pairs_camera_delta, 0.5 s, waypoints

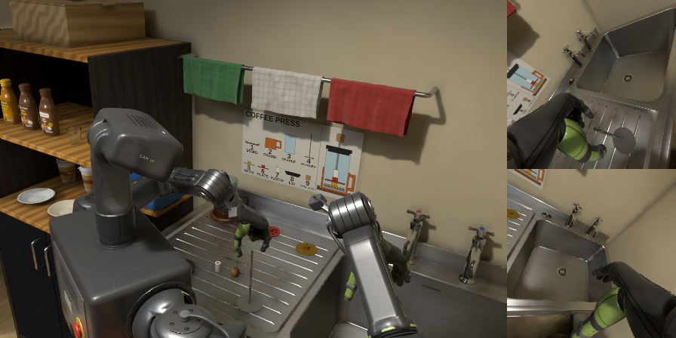R 231 229 865, -5 92 40, 82 -19 54, 96, tips 15 -12 123, 21 106 124, 4 106 125, -13 107 122, -28 104 102. L -3 212 1144, -4 91 40, -92 12 -36, 35, tips 15 -11 125, 15 -77 126, 6 -43 74, -10 -40 66, -21 -39 60. Base. Camera 832, 4 -92 -40

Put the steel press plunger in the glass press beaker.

R: position x=-1 y=+0 z=+0 rotation rx=+0.0 ry=+0.0 rz=-0.1 | L: position x=-1 y=+14 z=+6 rotation rx=-0.4 ry=-0.4 rz=-0.5 grip=-22 thumb thumb_x=+0 thumb_y=-14 thumb_z=+0 index index_x=+0 index_y=+12 index_z=-1 middle middle_x=+0 middle_y=+1 middle_z=+1 little little_x=+0 little_y=+0 little_z=+0 | base forward=+0 left=+0 turn_left=+0.0
